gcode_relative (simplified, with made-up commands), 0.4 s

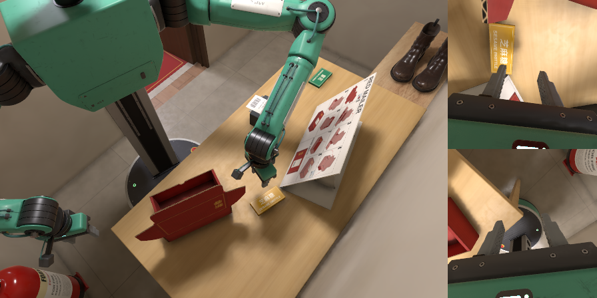R 400 -317 173, 0 0 -100, -33 -94 0, 60. L 523 239 122, 2 1 -100, -100 7 -2, 51. Base. Camera 828 -22 994, -46 22 -86, 54 84 -8

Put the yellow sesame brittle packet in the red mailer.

T1 G91 G1 X0.3 Y0.1 Z-0.1
T2 G91 G1 X48.1 Y-0.6 Z-55.4 A-0.6 B0.8 C3.6 S80.9
